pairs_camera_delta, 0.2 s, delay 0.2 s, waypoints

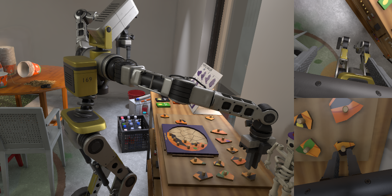R 390 251 789, -6 94 34, 97 -3 25, 18. L -155 -254 1365, -6 94 34, 61 31 -73, 110. Base. Camera 549, 6 -94 -34

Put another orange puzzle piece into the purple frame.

R: position x=-1 y=+25 z=+9 grip=+12 | L: position x=+0 y=+0 z=+0 | base forward=+0 left=+0 turn_left=+0.0
